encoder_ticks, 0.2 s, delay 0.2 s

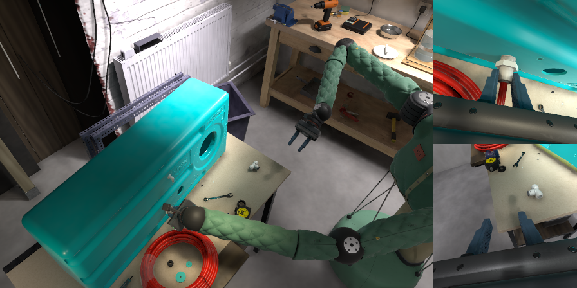R joints 92 77 -104 141 -142 32 51, 617 -219 118, 66 56 -50, 65 -76 0, 46. L joints 82 13 -67 33 95 -59 -21, 1185 92 108, 42 -55 -72, -59 -77 24, 22. Torso joints 533. Camera 1086 730 1209, -7 -67 -74, -100 8 2
3096,2930,868,3657,431,2411,2623,46,2980,2192,1289,2423,3131,1377,1806,22,533

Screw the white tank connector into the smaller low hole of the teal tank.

3096,2929,868,3656,431,2411,2623,46,2982,2185,1290,2410,3131,1377,1800,0,533
